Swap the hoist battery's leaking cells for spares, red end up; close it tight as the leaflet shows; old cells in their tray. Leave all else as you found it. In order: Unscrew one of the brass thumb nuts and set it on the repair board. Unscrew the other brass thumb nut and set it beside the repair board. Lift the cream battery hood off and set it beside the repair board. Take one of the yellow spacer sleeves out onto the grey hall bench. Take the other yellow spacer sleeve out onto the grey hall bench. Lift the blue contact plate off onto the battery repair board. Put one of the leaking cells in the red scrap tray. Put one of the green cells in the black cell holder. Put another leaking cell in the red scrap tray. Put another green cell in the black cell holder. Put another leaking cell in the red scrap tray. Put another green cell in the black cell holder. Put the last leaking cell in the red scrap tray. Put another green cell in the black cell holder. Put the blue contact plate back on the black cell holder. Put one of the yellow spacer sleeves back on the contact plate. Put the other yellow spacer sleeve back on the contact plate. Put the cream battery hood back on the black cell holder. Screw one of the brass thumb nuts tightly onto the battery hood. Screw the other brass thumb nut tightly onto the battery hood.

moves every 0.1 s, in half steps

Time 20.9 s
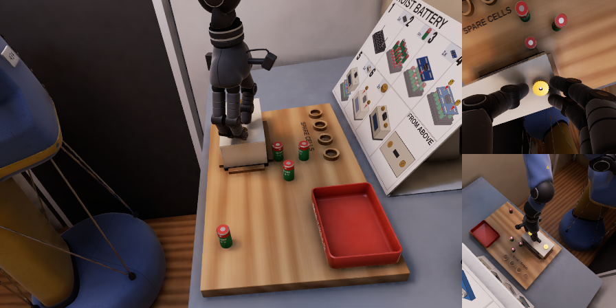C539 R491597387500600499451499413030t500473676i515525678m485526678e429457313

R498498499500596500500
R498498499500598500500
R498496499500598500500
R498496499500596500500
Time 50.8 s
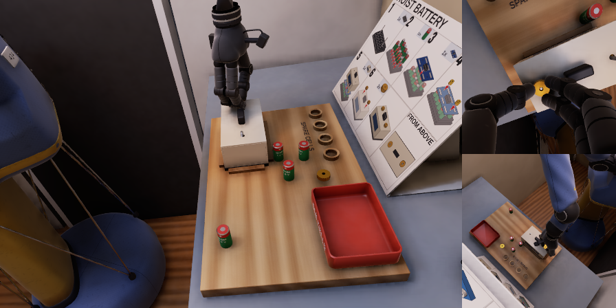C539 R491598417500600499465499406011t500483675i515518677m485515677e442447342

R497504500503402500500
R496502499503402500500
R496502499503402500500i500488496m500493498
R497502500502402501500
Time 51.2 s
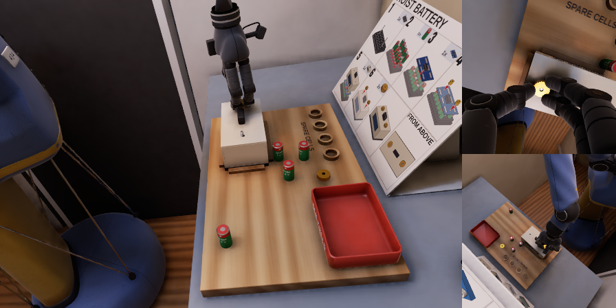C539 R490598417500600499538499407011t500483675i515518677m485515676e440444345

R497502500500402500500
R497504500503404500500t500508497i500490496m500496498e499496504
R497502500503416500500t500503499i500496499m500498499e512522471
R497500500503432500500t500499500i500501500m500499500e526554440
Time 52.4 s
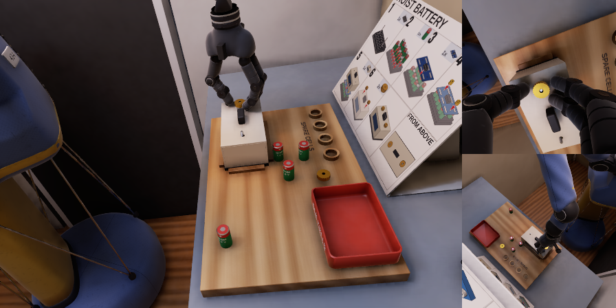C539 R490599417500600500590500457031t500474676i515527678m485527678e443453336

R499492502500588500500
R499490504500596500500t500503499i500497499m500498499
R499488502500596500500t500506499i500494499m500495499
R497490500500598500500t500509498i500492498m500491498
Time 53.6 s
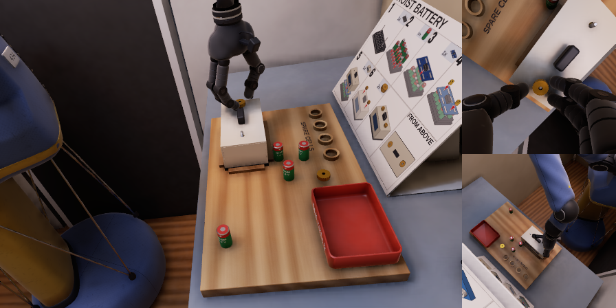C539 R491597417500600500419500442030t500473676i515526678m485525678e448464328

R498498499500598500500
R497498500500596500500
R497496500500592500500
R497496500500590500500e502508494
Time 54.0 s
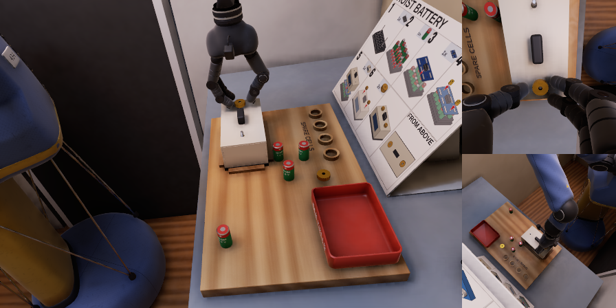C539 R491597416500600500402500520030t500473676i515526678m485525678e449467325

R496498499500590500500
R496498499500592500500
R496496499500592500500
R496496499500594500500
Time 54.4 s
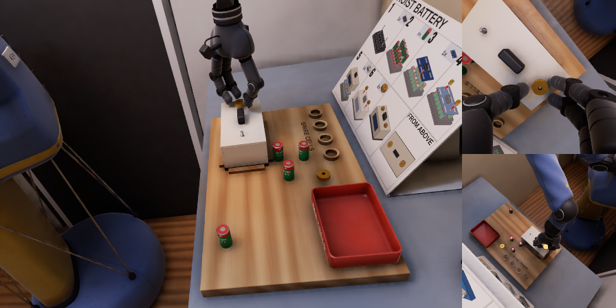C539 R491597416500600500438500578030t500473676i515526678m485525678e449468324

R496498499500594500500
R496498502500592500500
R496496502500592500500
R494496500500594500500
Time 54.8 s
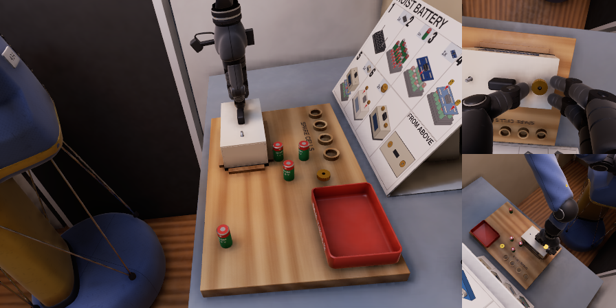C539 R491597416500600500504500600030t500473676i515526678m485525678e450470323

R494500500500592500500e509524487
R496502502500594500500t500501500i500498500m500498500
R496502502500594500500t500504500i500495500m500495500
R496502502500592500500i500495500m500495500
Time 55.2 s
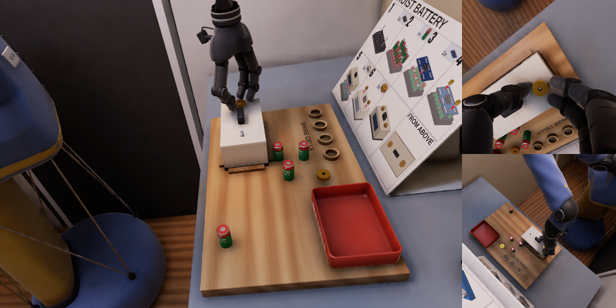C539 R490598416500600500568501573027t500474676i515524678m485523678e451474322

R496502502501588498500t500504500i500495500m500495500
R496504502501574498500t500504501i500495500m500496500e508522491
R496504502500550500500t500504501i500496500m500497500
R496502502500500500500t500501500i500498500
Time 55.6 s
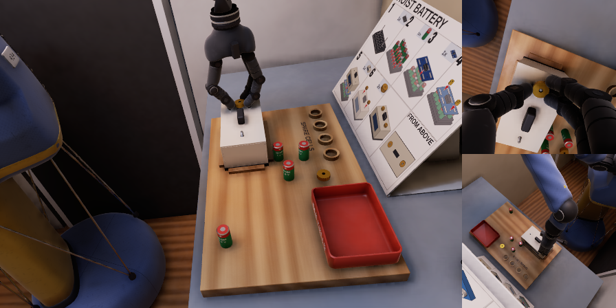C539 R490599416500600500596500528017t500479677i515519678m485519678e452476321

R497500500500454500500t500503498i500497499m500496499e496494502
R498500499500424500500t500507497i500494498m500493498
R498500499500410500500t500507497i500493497m500494497
R498498499500406500500t500508497i500493498m500493498
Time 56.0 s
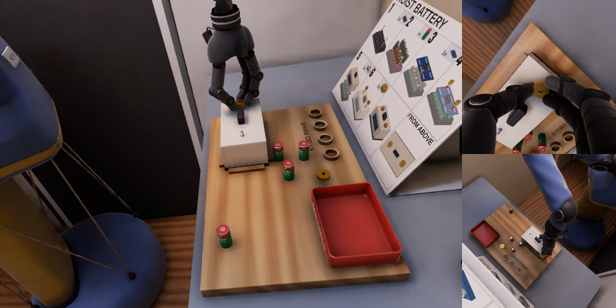C539 R490599416500600500572500569013t500481676i515517678m485516678e451473322

R500498500500406500500t500508497
R500498500500404500500
R500498500500406500500
R500498500498406499500
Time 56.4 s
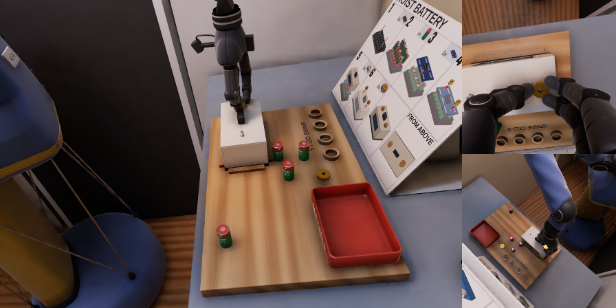C539 R490599416499600500509500600013t500481676i515516678m485516678e450470324

R500498500498408499500
R500498503500406500500
R500498503500406500500
R499498502500404500500
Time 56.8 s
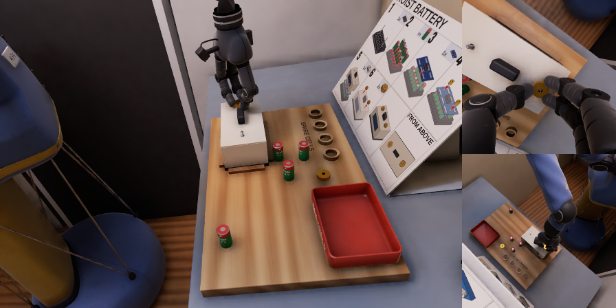C539 R491599416499600500442500581013t500481676i515517678m485516678e449466326

R500498503500404500500
R500498503501404498500e500494506
R499498504500404497500
R499498504500402497500
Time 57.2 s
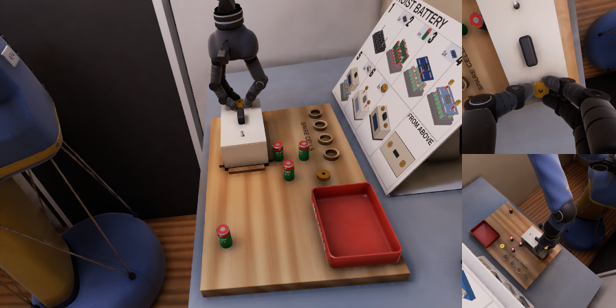C539 R491599416500600500402500522013t500481676i515517678m485516678e448462329

R497498503500402500500
R497498503500404500500
R496498505500402500500
R496498505500402497500e498492509
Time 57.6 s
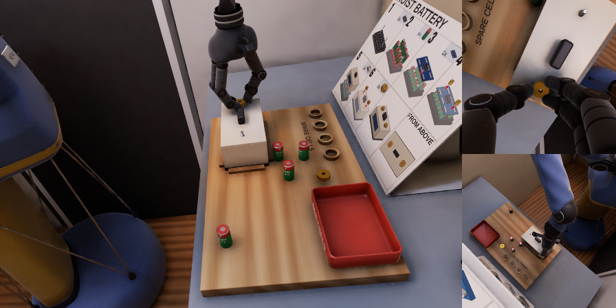C539 R491599417499600500413499450013t500481676i515517678m485516678e446458332

R496498505501402498500
R495498503500404500500
R495498503500404500500
R496502502503402500500
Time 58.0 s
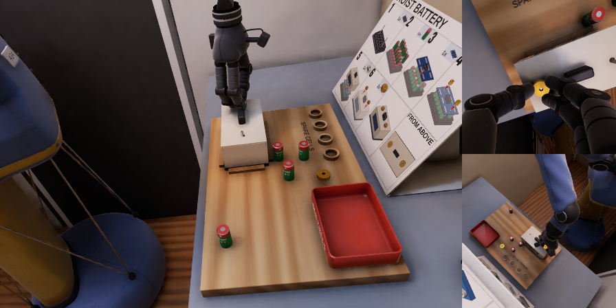C539 R491598417499600499468498405013t500482675i515518679m485516678e445454337

R496502499503400500500t500505499
R494502500503400500500
R494500500503402500500
R494500500502402501500t500505498i500493497m500497498
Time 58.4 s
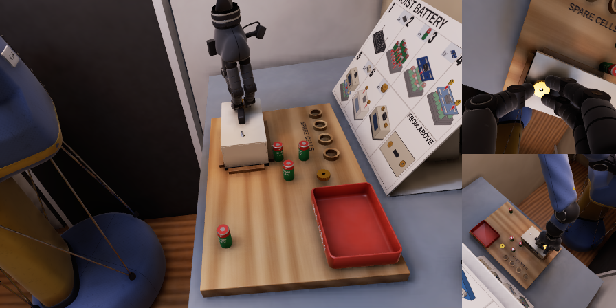C539 R490598417500600499542500409012t500482676i515519679m485515678e443450339

R496502499500404500500t500503499i500493497m500498499
R497502500503406500500t500502499i500495498m500498499e498500499
R497500500503418500500t500501500i500499500m500499500e512532468
R497500500502438501500t500499500i500501500m500499500e526558449
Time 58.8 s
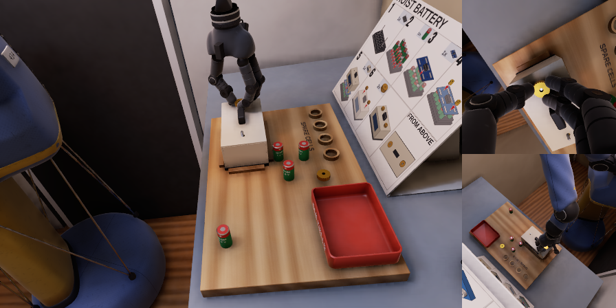C539 R490599417500600500590500456014t500482676i515519678m485516678e442449339

R497500500500464500500t500498500i500502500m500501500e521548460
Rt500497500i500504500m500503500
Rt500496500i500505501m500504500
Rt500492500i500508500m500509500
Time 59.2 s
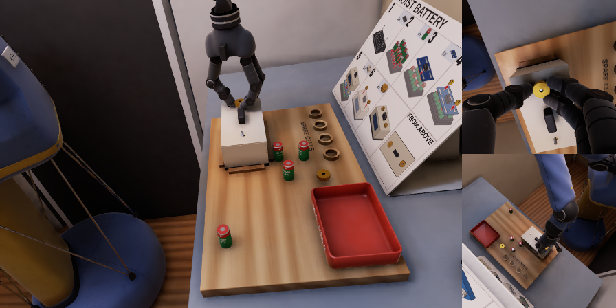C539 R490599417500600500596500471019t500478676i515521678m485519678e444455334

R499498502500502500500t500492500i500507500m500510500
R499496502500520500500t500495500i500507500m500509500
R499494502500544500500m500503500
R499492502500570500500i500501500
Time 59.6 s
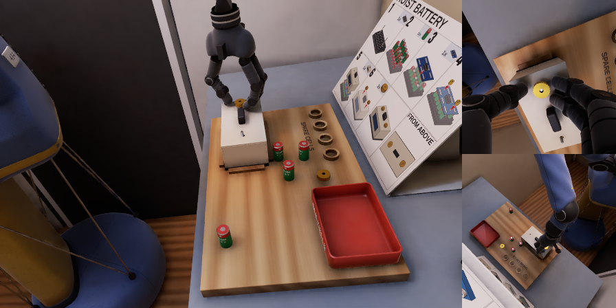C539 R490599417500600500590500456035t500471676i515528678m485528678e445455334

R499492502500588500500t500504499i500495499m500495499
R499490502500594500500t500500501i500499500m500500501
R499490502500596500500t500503499i500497499m500498499e510524482
R497492500500598500500t500507499i500495499m500496500
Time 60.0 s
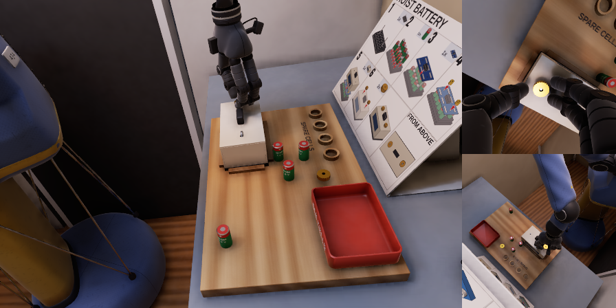C539 R490597417499600500540500409031t500473676i515526678m485525678e446458331

R500496500500598500500t500510497i500493498m500494498
R499496502500596500500
R499498502500598500500t500494502i500503501m500504501
R499496502500596500500i500505502e510524485
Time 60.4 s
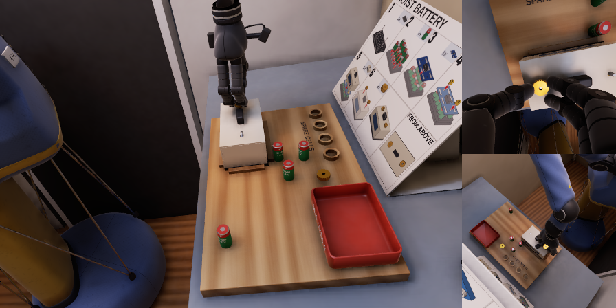C539 R491597417499600500468500405018t500480674i515521676m485520676e447462329

R500496500500596500500
R498498499498596499500
R498498499498596499500
R498496499500598500500e509524484
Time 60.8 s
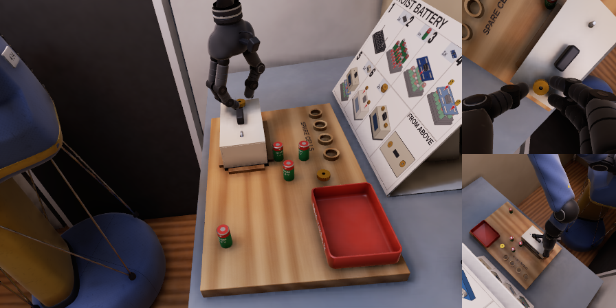C539 R491597417500600500413500451030t500473677i515525678m485525678e448465327

R498498499500598500500
R498498499500596500500
R497496500500596500500
R496496499500598500500e507524485
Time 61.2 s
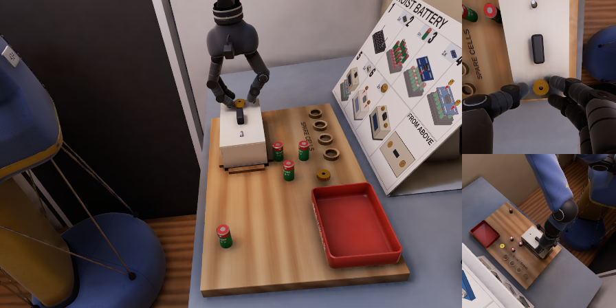C539 R491597416499600500403500523030t500473677i515525678m485526678e449469324

R496498499500594500500
R496498499500594500500
R496498499500592500500
R496496502500594500500e508520491
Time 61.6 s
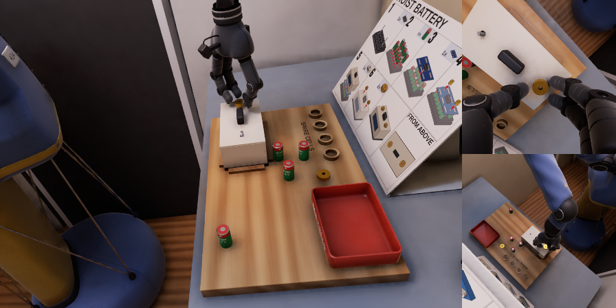C539 R491597416500600500442500581030t500473677i515525678m485526678e450472322

R496496502500594500500
R496498499500594500500
R494496500500592500500
R494498500500592500500e507520492
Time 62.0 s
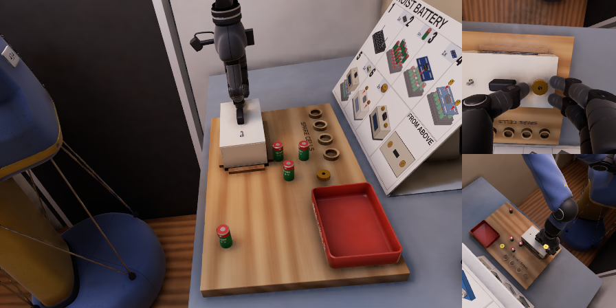C539 R490597416500600500509500600030t500473677i515525678m485526678e451474321

R496500502500594500500
R496502502500594500500t500504500i500496500m500497500
R496502502500592500500t500505500i500495500m500496500
R496502502500592500500t500505500m500496500e508522491
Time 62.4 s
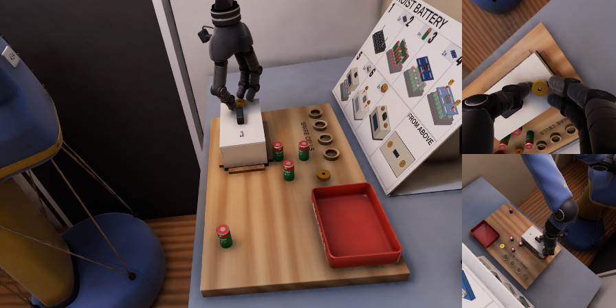C539 R490598416499600499572501570025t500476677i515523678m485524678e452477321

R496502502500584500500t500505500i500495500m500496500
R496504502500572500500t500504500i500496500m500496500
R496504502500536500500m500496500
R496500502501484498500t500502499i500499500m500499500
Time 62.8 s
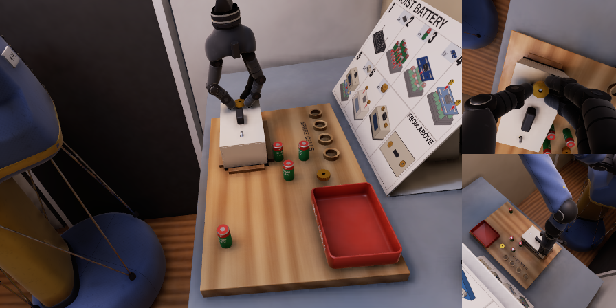C539 R490599416499600499596501528016t500480677i515518678m485519678e454479320

R497498500501444498500t500505498i500497499m500498499e494492500
R498498499500420500500t500509497i500495498m500496498
R500498500500410500500t500508497i500494498m500495498
R500496500500406500500t500509497i500493498m500494498
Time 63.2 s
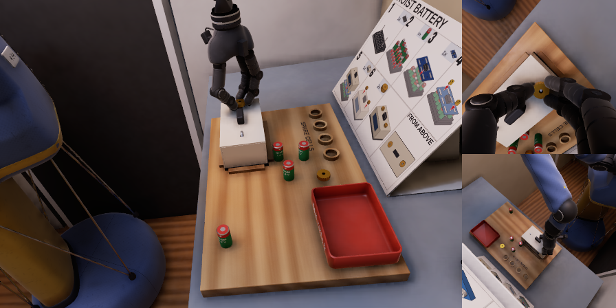C539 R490599416499600500568501573014t500482676i515517678m485518677e452476321

R500496500500406500500
R500498500500408500500
R500496500498408499500e499496502
R502496501500406497500
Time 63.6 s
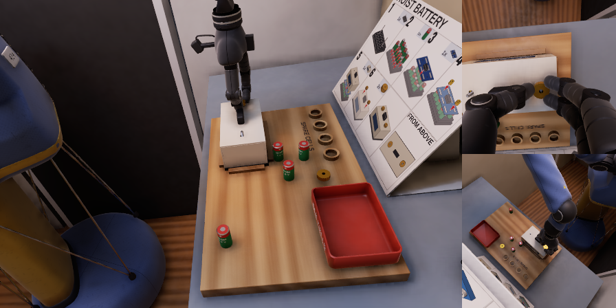C539 R490599416499600499505501600013t500482676i515517678m485518677e451473323

R500498503501404498500
R500496503500406500500
R500496503500408500500
R499498504500408500500
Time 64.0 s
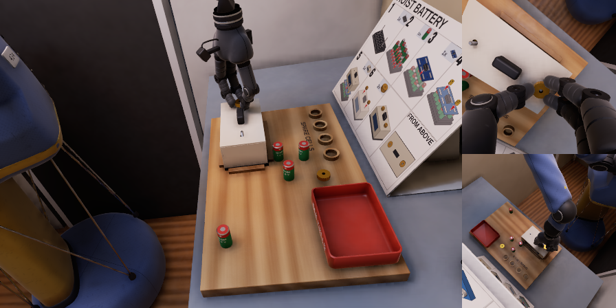C539 R491599416499600500438500579013t500482676i515516678m485518677e450470324

R499496504500406500500
R499496504500404500500e499492507
R498498506501402498500
R498498506501404498500
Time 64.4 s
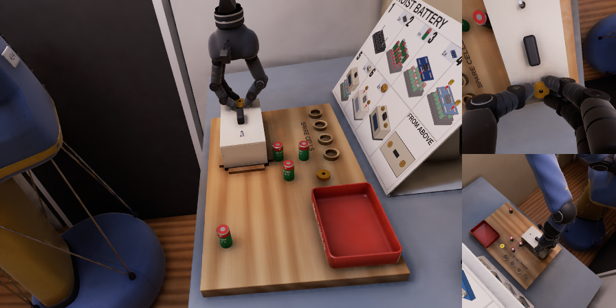C539 R491599416499600500401499517013t500482676i515517678m485518677e449467326

R496496505500404500500
R495496506500402500500e499490510
R495498506500404500500e499492507
R495498503501404498500e496490510
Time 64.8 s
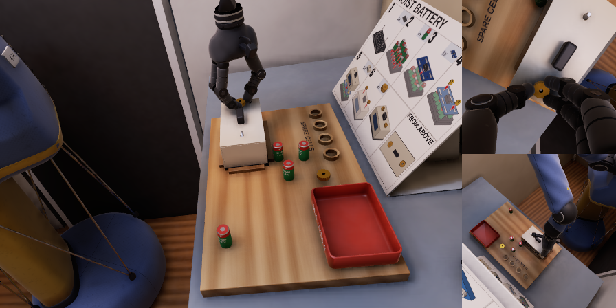C539 R491599417499600500415499447013t500482676i515517678m485518677e448463329

R493496505501404498500
R493496505500402500500
R496500502500402500500e499492507
R494500500503402500500
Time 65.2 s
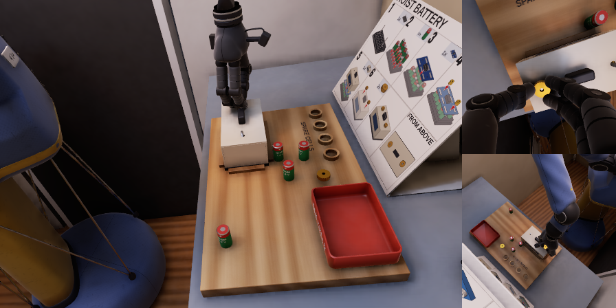C539 R491598418499600499473499404013t500483676i515518678m485518677e447458333

R494500500503402500500t500506498i500493497m500496499
R494500500502404501500
R494498500500402500500
R496500499501402498500t500506498i500492497m500498499e495494503
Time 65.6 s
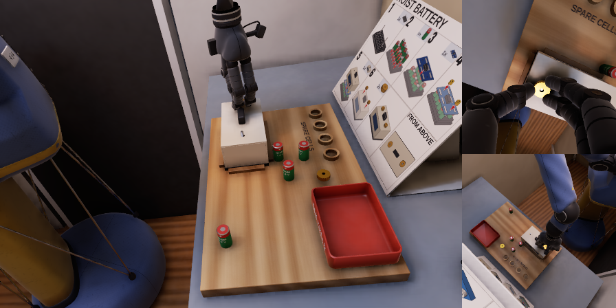C539 R490598417500600499544499410013t500483676i515518678m485517677e445454336

R496500499503402500500t500505498
R496500499502408501500t500503498i500495498m500498499
R496498499502422501500t500501500i500499500m500499500
R497498500500444500500t500499500i500502500m500501500
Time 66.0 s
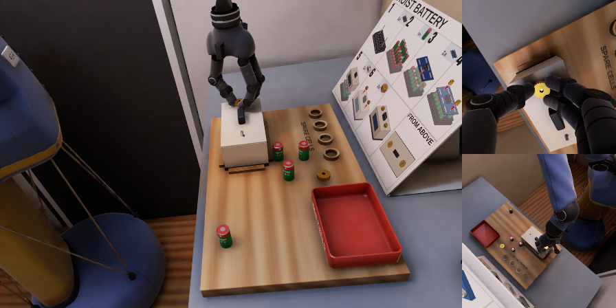C539 R490599417499600500591500458014t500482676i515518678m485518677e443451338

R497498500500470500500t500498500i500503500m500502500
Rt500497500i500504500m500504500
Rt500494500i500506500m500506500
Rt500493500m500508501
